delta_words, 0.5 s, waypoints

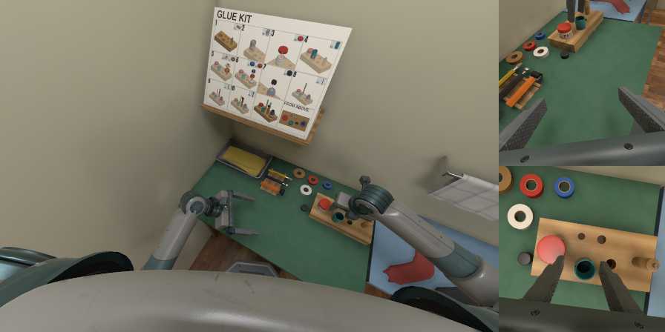R 386 704 263, 12 97 22, 88 0 -48, 62. L 16 680 239, 76 65 7, 10 0 -100, 127. Base. Head 6 54. Camera 800, 0 81 58, 100 0 0

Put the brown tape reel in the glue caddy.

R left 35 up 3 away 120 tipnear 5 tipleft 2 open 12 L away 1 B500500500
